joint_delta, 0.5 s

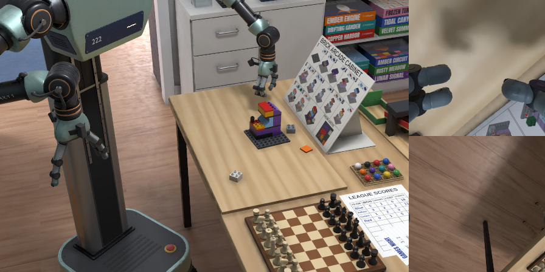R joints -3 72 133 74 -100 -49, 350 -360 325, 0 0 -100, 0 100 0, 126, tips 0 -75 146, 12 74 147, -12 74 147. L joints -40 73 82 79 -48 -97, 256 612 76, 0 0 -100, -5 100 0, 42, tips 0 30 130, 12 -29 131, -12 -29 131. Torso joints 767. Base. Camera 1311 -993 1107, -55 64 -54, 77 64 -3

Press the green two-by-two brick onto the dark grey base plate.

R500499500500499500500i500500500m500500500 L460500391623546484499t500500500i500500500m500500500 B500500500
